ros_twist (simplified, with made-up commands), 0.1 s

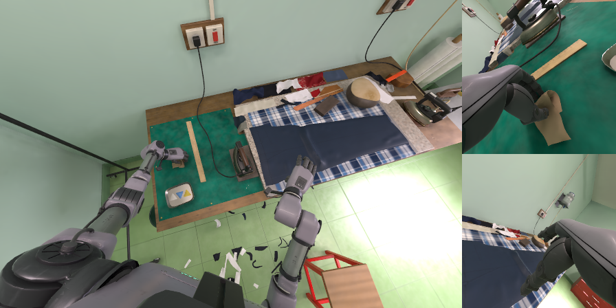R 466 -183 325, 53 -12 -84, 81 -22 55, 96, tips 15 -12 123, 26 105 124, 5 106 125, -16 106 122, -40 102 103. L 412 418 23, 0 0 -100, -62 79 0, 27, tips 15 -26 124, 22 -69 125, 5 -69 125, -13 -69 122, -33 -71 110. Base. Camera 213 18 963, 34 11 -93, 32 -95 0

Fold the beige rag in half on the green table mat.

right_twist: {linear: {x: 0.000, y: 0.000, z: 0.000}, angular: {x: 0.00, y: 0.00, z: 0.00}}
right_gripper: {position: 0.096}
right_thumb: {thumb_x: 0.000, thumb_y: 0.000, thumb_z: 0.000}
right_index: {index_x: 0.000, index_y: 0.000, index_z: 0.000}
right_middle: {middle_x: 0.000, middle_y: 0.000, middle_z: 0.000}
right_ring: {ring_x: 0.000, ring_y: 0.000, ring_z: 0.000}
right_little: {little_x: 0.000, little_y: 0.000, little_z: 0.000}
left_twist: {linear: {x: 0.000, y: 0.000, z: 0.000}, angular: {x: 0.00, y: 0.00, z: 0.00}}
left_gripper: {position: 0.019}
left_thumb: {thumb_x: 0.000, thumb_y: -0.011, thumb_z: 0.000}
left_index: {index_x: -0.001, index_y: 0.013, index_z: 0.000}
left_middle: {middle_x: 0.000, middle_y: 0.014, middle_z: 0.000}
left_ring: {ring_x: 0.001, ring_y: 0.014, ring_z: 0.000}
left_little: {little_x: 0.002, little_y: 0.011, little_z: 0.000}
cmd_vel: {linear: {x: 0.000, y: 0.000}, angular: {z: 0.00}}
